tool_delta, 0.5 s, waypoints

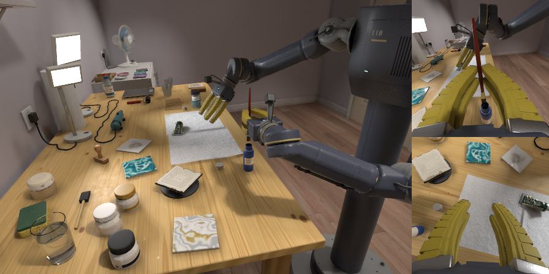R -22 391 970, -60 77 -22, -35 0 94, 45. L 129 320 790, -21 4 98, 98 1 21, 6. Camera 543, -3 45 89, 100 6 0

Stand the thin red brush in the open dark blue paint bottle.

R500500500500500500499 L477502502500500500495
